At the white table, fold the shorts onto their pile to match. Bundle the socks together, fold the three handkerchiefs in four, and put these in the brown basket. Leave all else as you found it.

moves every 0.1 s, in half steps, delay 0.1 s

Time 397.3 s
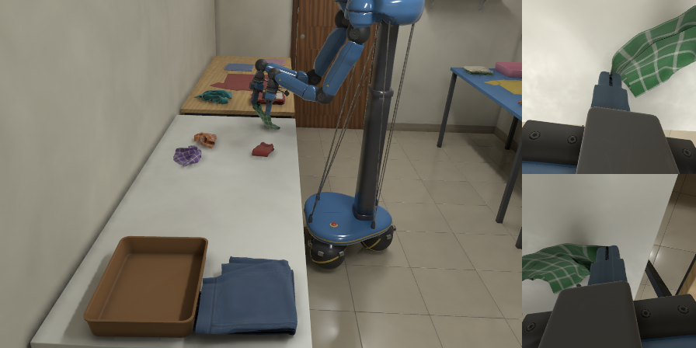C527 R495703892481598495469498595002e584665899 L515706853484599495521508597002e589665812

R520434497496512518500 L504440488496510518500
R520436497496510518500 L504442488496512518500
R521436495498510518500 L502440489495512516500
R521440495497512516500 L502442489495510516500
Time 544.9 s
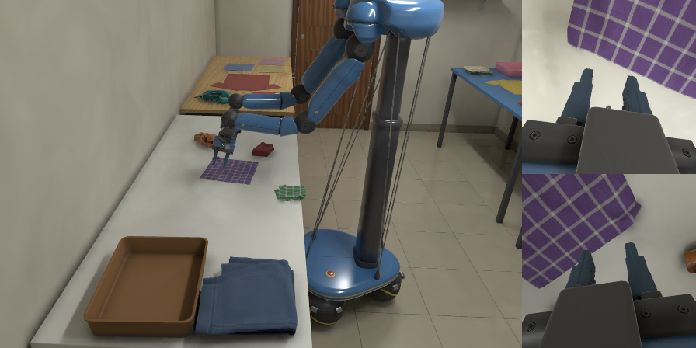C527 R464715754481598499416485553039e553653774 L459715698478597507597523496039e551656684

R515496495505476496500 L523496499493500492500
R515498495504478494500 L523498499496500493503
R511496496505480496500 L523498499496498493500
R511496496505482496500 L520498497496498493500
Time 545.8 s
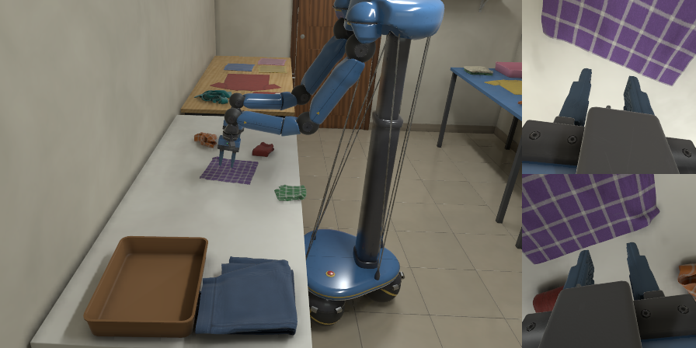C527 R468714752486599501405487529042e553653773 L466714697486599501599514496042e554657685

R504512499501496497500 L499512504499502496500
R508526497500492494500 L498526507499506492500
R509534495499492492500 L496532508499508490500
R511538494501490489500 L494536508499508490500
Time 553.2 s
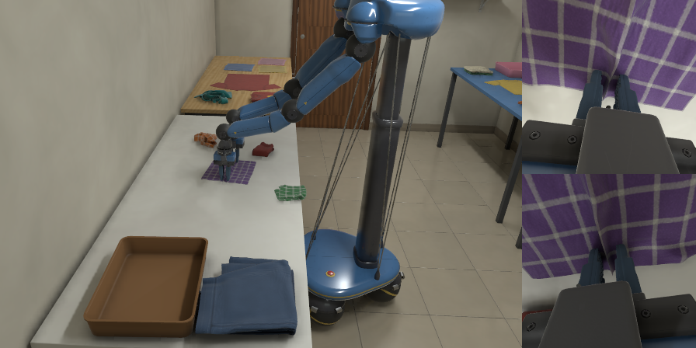C527 R472734750500600500401500515013e544645770 L465734701500600500599500485013e538645689

hold
hold
R501502502500500500494 L500502500502500499495
R501502502500500500494
L502502499500500500500
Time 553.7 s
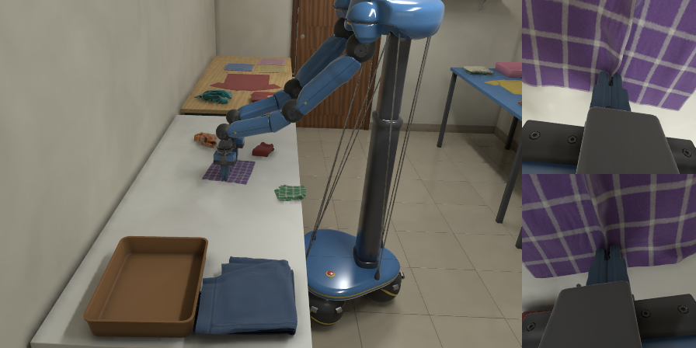C527 R473734750500600500401500515002e544646770 L465734701500600500599500485002e538645689

R500502500
hold
hold
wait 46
R500486500500502500500 L500488500501500502500
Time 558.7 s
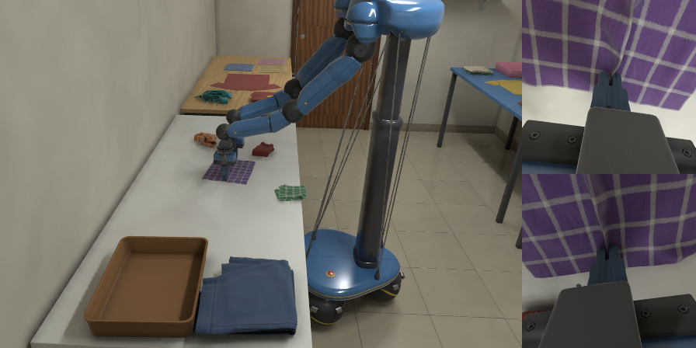C527 R473734750500600500401500515002e544646770 L465734701500600500599500485002e538646688

R501470502499502503500 L498472501501502504500
R503462501500502506500 L499460503501502504500
R504460501502502506500 L501458502501502504500
R504456501501504504500 L499458504500502506500
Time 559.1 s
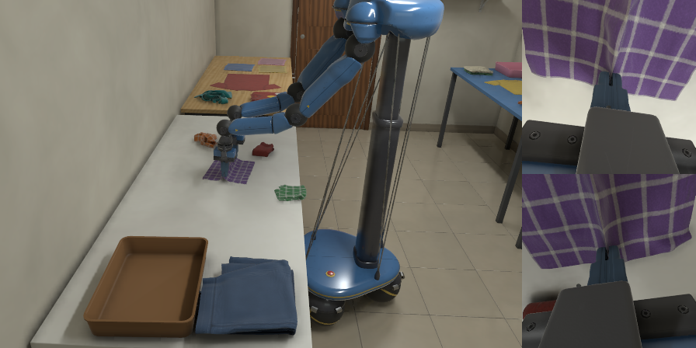C527 R473728750497600501401497516002e549650771 L464728701497600501599503484002e542649688

R507456502501506504500 L496456506500504506500
R510456505502510506500 L492454509502510506500
R513452506503516508500 L489452512502516506500
R517450507502520506500 L486450515502520506500
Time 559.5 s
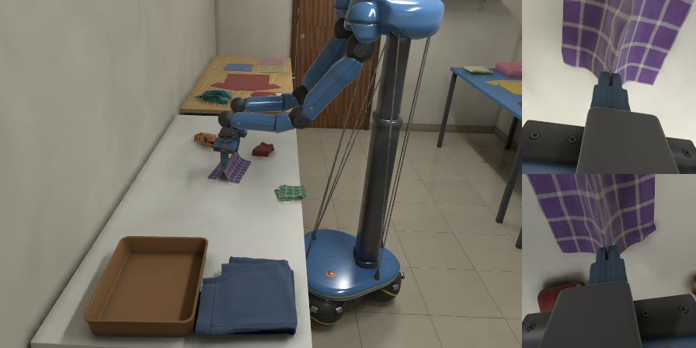C527 R475717751493600502403493523002e554654772 L463718703493600502597508478002e546652688

R520450508502520506500 L487448517502520506500
R519452506503520508500 L486450520503520508500
R521456506503520508500 L486456520503522508500
R521468506501522504500 L486466522501524504500
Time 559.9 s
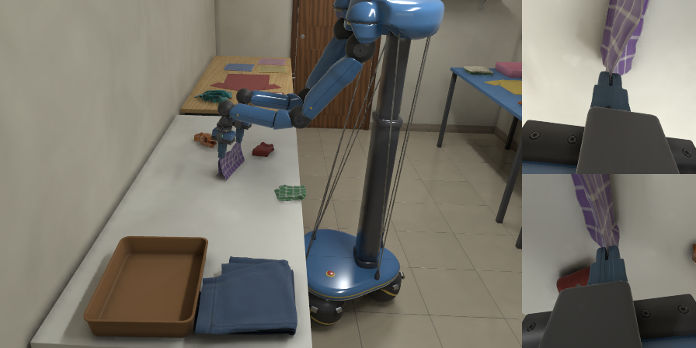C527 R479707752488599505408487537002e561658773 L460707707488599505592513463002e546652688

R520478504501526502500 L485478524501524502500
R520486502503526501500 L486488526501524502500
R517492500503524501500 L485492524501524502500
R519494500501522502500 L486492522503522501500
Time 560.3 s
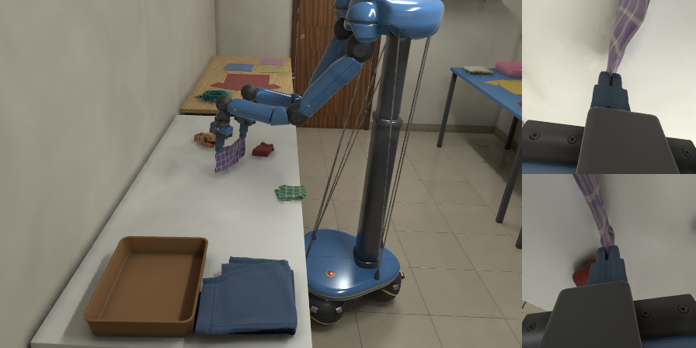C527 R483702753487599509417484554002e565660773 L457702712487599508583515447002e543649690

R519494500501520502500 L488492521503522503500
R517494500502520499500 L490494520501520504500
R515494499502518499500 L489494518501518502500
R513494500501516502500 L489494518500518500500
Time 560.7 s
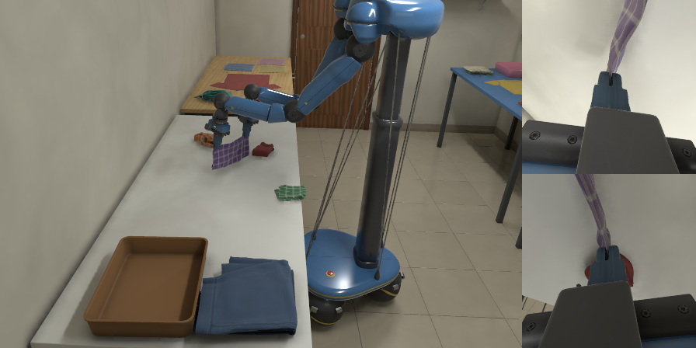C527 R487701753488599512427483566002e567661773 L454701717487599511573517434002e540647692

R513496500501516502500 L491494516501516502500
L495498510
L499498503
hold
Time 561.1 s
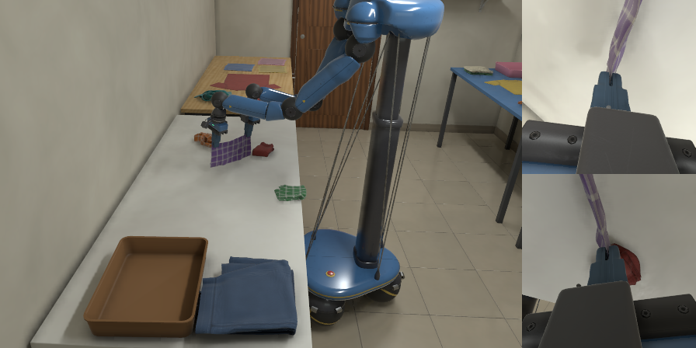C527 R489700753488598513433482572002e568661773 L452700719488598513567518428002e538644693

hold
hold
hold
hold
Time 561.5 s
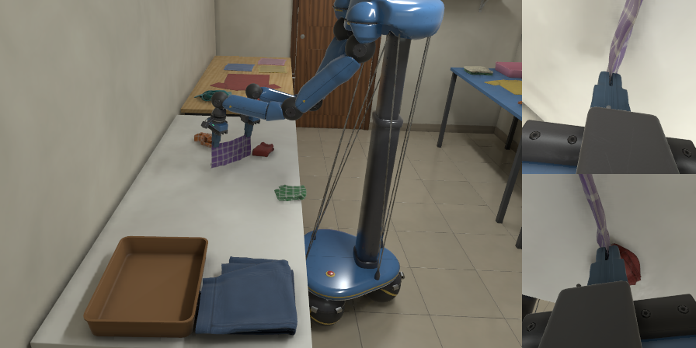C527 R489700753488598513433482572002e568661773 L452700719488598513567518428002e538644693

hold
hold
hold
hold
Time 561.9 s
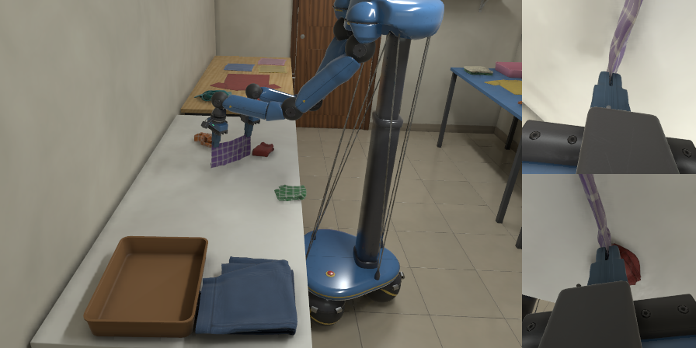C527 R489700753488598513433482572002e568661773 L452700719488598513567518428002e538644693

hold
hold
R492502509500498500500 L492502507500496500500
R482504517500496500500 L481506513500492500500
R477504519500494500500 L477508514500490500500
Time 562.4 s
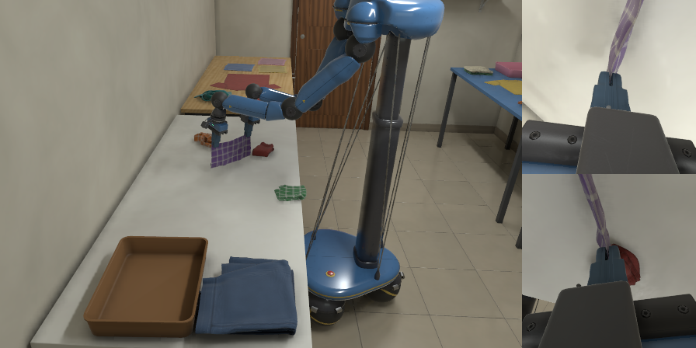C527 R488700754488598513432482571002e568661773 L452700720487598513568518429002e537644693

R475504519500492500500 L481508513500490500500
R475504519500492500500 L487510511500490500500
R477504519500492500500 L490512508500490500500
R481506517500492500500 L497516503503494501500
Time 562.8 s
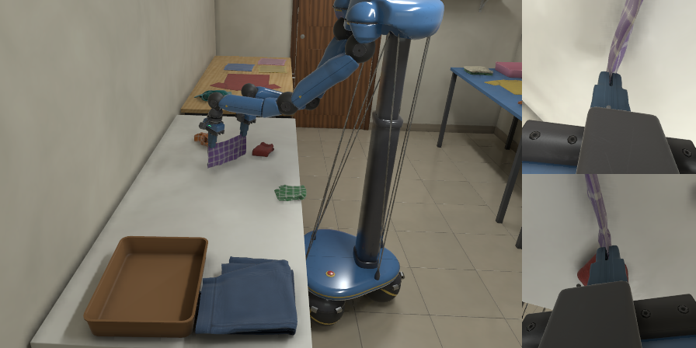C527 R483701758488598512428483568002e565660774 L447703723487598512573518435002e533639696

R484510514501492502500 L500516500504498505500
R490516508501494504500 L508520491504500507500
R498520501504498505500 L514522487507500508500
R510522492506500506500 L522522484510500511500
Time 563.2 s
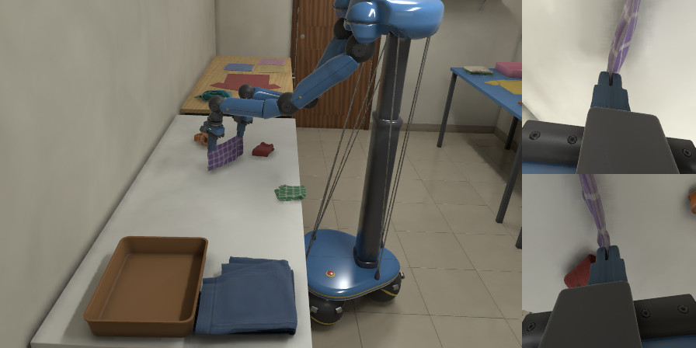C527 R479704761486598512425482563002e563659775 L447706722484598514575521437002e534641695

R518524485508500510500 L523518481511500513500
R525522481511500513500 L526516478511500513500
R528518478512500515500 L526514478511500513500
R530518475512500515500 L526516478512500515500
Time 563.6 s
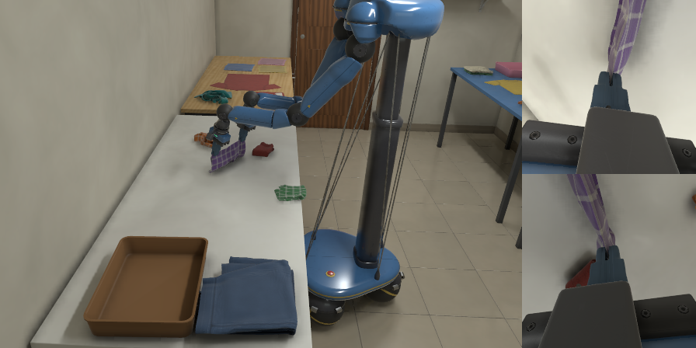C527 R482709758479596518426472562002e569662774 L452711718475594521572533439002e545651690

R530518475513500514500 L526518478512500515500
R530520475513500514500 L526520478511500513500
R528520476512500515500 L526520478510500511500
R528522478511500513500 L525522479510500509500
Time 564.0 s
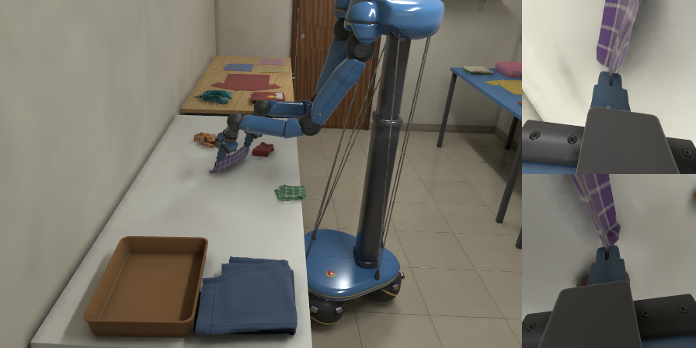C527 R489713753468591527430458559002e578665774 L458715713465589529568545443002e558659685

R526524478510500511500 L523524480508500510500
R525526479508500512500 L523524481508500512500
R525524481508500512500 L523522481510500511500
R525524481510500509500 L521520482510500509500
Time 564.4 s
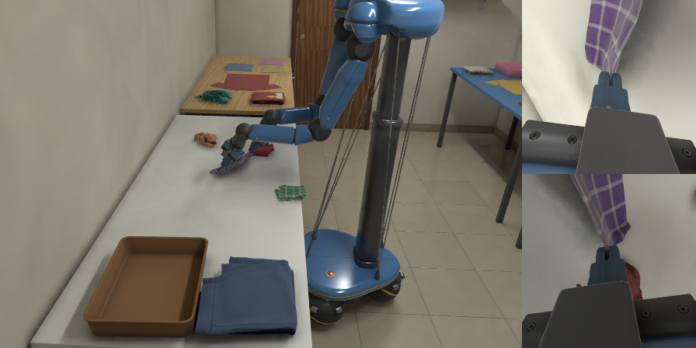C527 R495719748460585534435447555002e584666773 L463720709458584535564555446002e567663681

R523522481510500509500 L521520482507500508500
R521520482508500510500 L520520485507500508500
R519520483507500508500 L518520485507500508500
R519520483507500508500 L518518485507500508500
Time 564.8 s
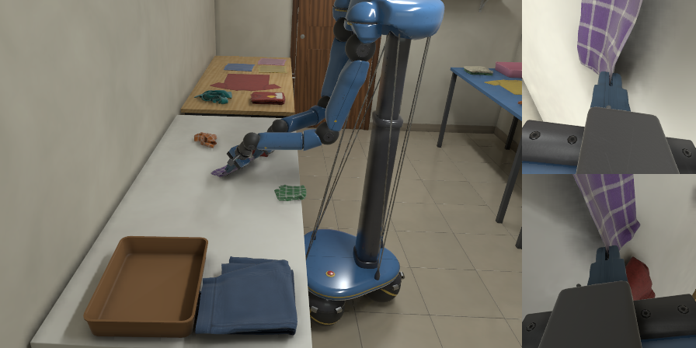C527 R500724744453579540440439551002e587666772 L468724705453578540560562450002e575666679

R519518483507500508500 L518516483505500509500
R518516485506500506500 L518516485505500509500
R516516486504500507500 L516514486506500506500
R516516486505500509500 L515514488506500506500
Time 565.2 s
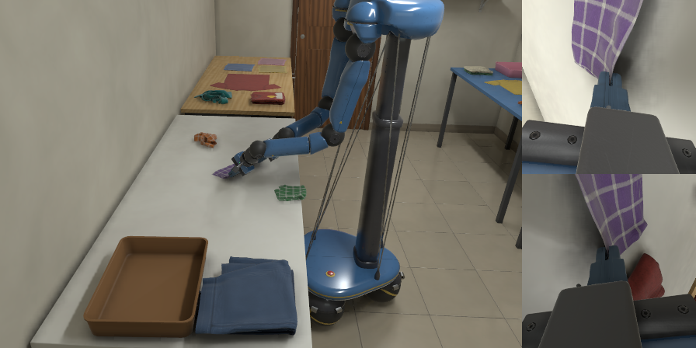C527 R504728740449574544443433547002e587666771 L472728702448573544556568453002e581667678

R516514486506498506500 L513512489504500507500
R510508492503498503500 L508508493
hold
L500500500
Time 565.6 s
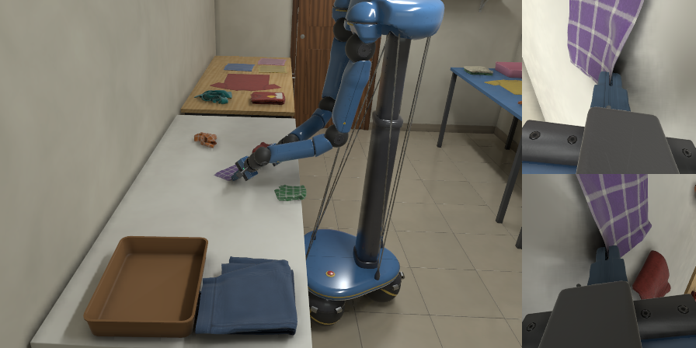C527 R507731737445570546447428544002e588666769 L475731699445569546553572455002e584668678

hold
R500500500
hold
hold
hold
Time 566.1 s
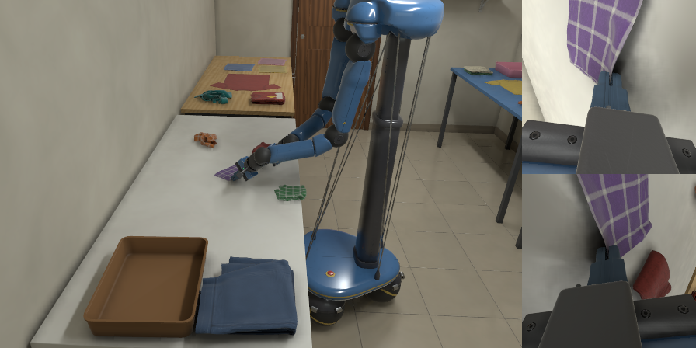C527 R507731737445570546446428545002e588666769 L475731699445570546553572455002e584668678

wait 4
R498498501500502500506 L498498501500500500506
R497496503500502500510 L497496503502500499510
R497494503 L497496503
R499496503500500500516 L499496503500500500516
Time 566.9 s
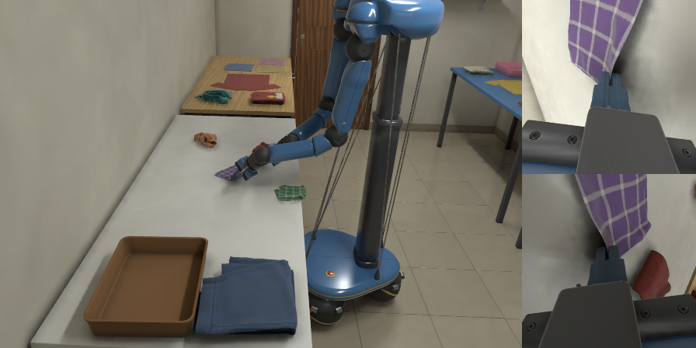C527 R507731738445570546447428545002e588666769 L474731700445569546553572455002e583668678

R499496503 L499494503
R499496503 L499494503
hold
R503498497500500500518 L504498499
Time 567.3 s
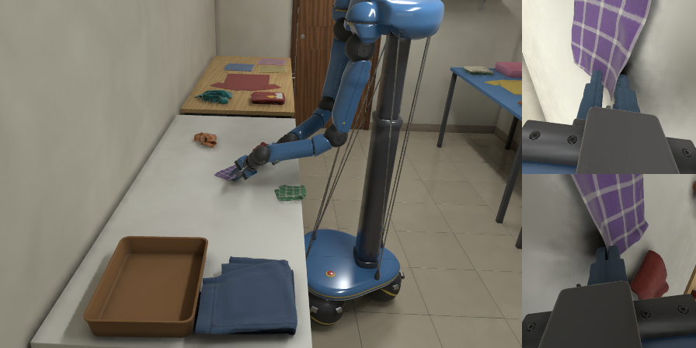C527 R506730738445570546447428545002e588666769 L474730700445569546553572456018e583668678

R509496490 L510498492
R516494486 L516496486500500500504
R520492485 L519492483
R520488485500500500504 L519486483500500500506
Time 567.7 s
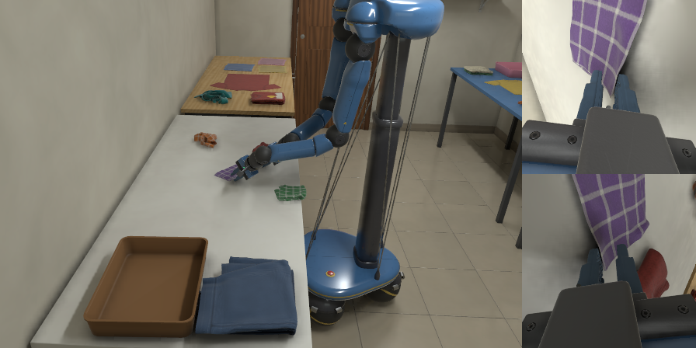C527 R508729736445570546447428545020e588666769 L476729699445570546553572455018e585668678

R515478488 L515478488
R510468492 L510468492
R506466494 L506466494
R505468496500500500504 L505468496500500500504
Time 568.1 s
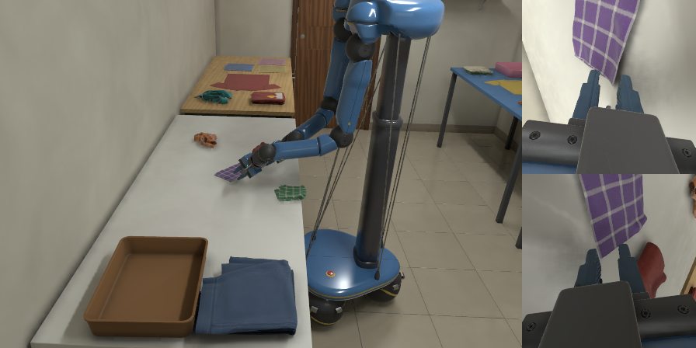C527 R512724734445570546447428545024e590666769 L479725696445569546553572455024e590668678

R503470497 L503470497
R503474497 L503474497
R502486499 L504486499
hold
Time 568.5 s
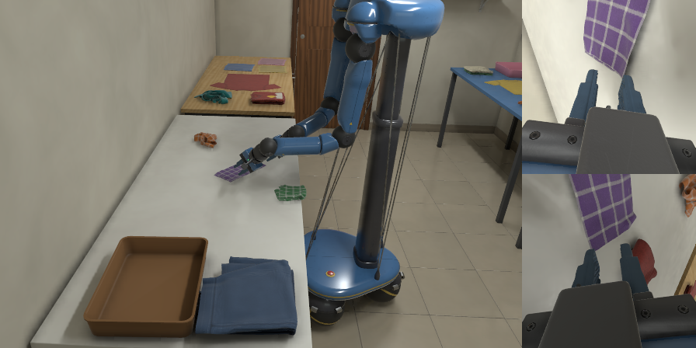C527 R512718733445570546447429545028e591666770 L480718695445569546553572455028e591668678

hold
hold
hold
R494496502502492495500 L501496502502494495500
R486494503502486489500 L504494505505488490500
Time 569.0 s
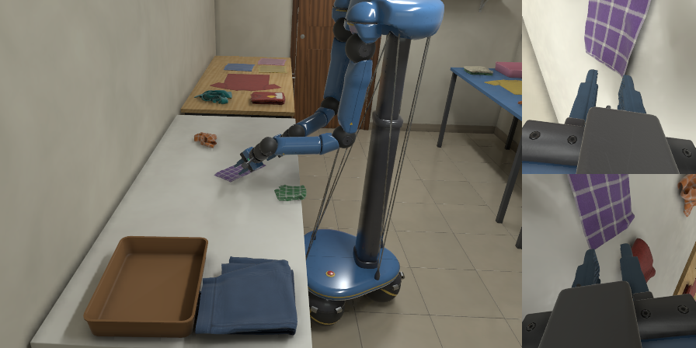C527 R512717733445570546446429544028e591667770 L480718695445570546554572456028e592669678

R485496505501484485500 L506496506504486488500
R485496505503484484503 L508496506504484488503
R483496506503482484500 L506494506506484487500
R482494504503482484500 L507496508508484487500
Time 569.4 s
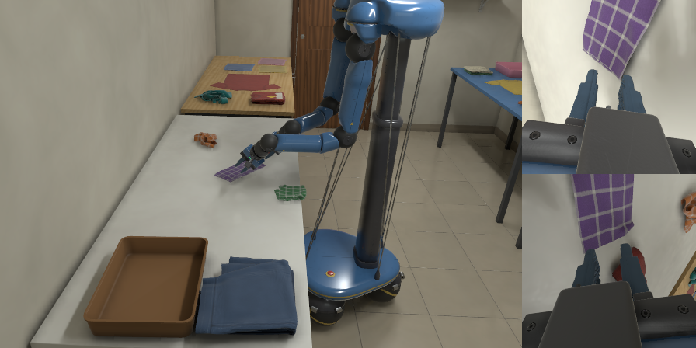C527 R509716734448575541433435535028e590667771 L482717696447573543565568466028e593669678

R483494506503482484500 L507494508507482485500
R481494506503480484500 L509494508506482485504
R479494507502478482500 L509494508506482485500
R479494507502478480500 L509494508507480483500
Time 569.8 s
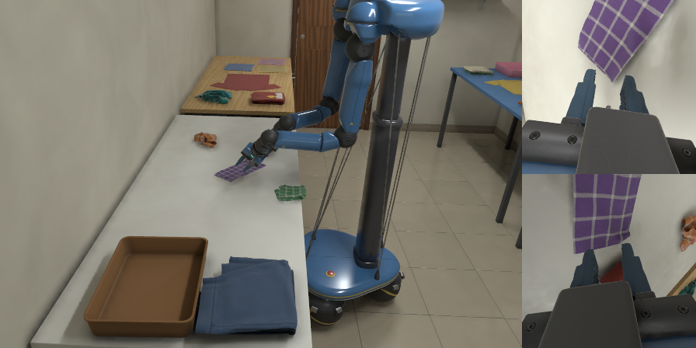C527 R505715735452581535421443523031e589667772 L483715698449577539576561478033e593669678

R479494507504478480500 L509494508509478482500
R477492508506478479504 L510492509509478482500
R477492508503476478500 L511494509508478480500
R478494510503476478505 L510494509508478480504
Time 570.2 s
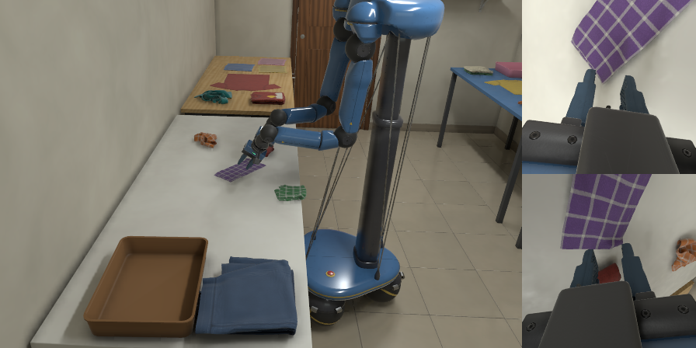C527 R500714737460587530410457507031e585666771 L486714700454581536586551496033e593669679

R477496506503474478500 L508494512509476482500
R475498502501472478506 L509498514509476482505
R472504499500472481500 L508504516509474482500
R471510495497470484500 L505506520507472485505
